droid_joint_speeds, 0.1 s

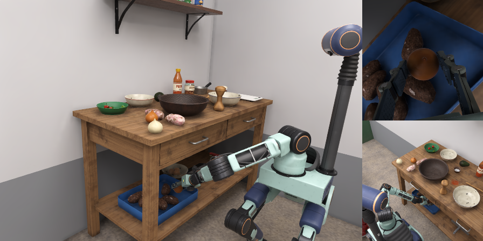R joints 27 103 -54 101 -4 -28 -63, 63 -606 101, -21 -74 -64, -84 47 -26, 60. Torso joints 21. Camera 1186 296 946, -75 -61 -28, -64 77 5

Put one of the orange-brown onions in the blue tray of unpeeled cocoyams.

[0.36, -0.04, 0.14, -0.35, -0.17, 0.15, 0.09, 0.64, 0.000]
